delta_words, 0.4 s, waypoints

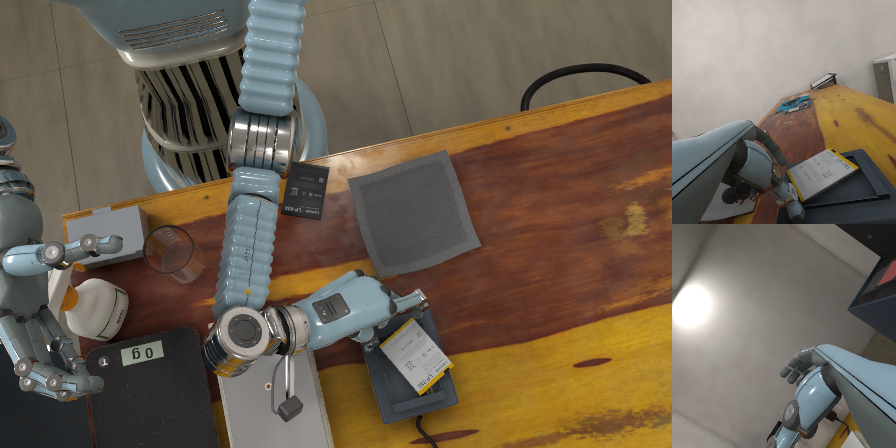R -233 615 75, 98 -12 -13, -12 4 -99, 108, tips 16 23 126, 25 155 127, 7 155 127, -11 156 122, -28 156 103. L 75 913 91, 30 93 -22, -84 14 -52, 35, tips 17 -48 128, 16 -130 127, 7 -69 81, -9 -63 71, -21 -60 63. Camera 979, 0 97 26, 100 0 0

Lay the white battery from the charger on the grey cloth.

R left 1 L right 5 up 6 near 7 ccw 1 tipright 1t499500500i500501500m501501500r500500499l500500499
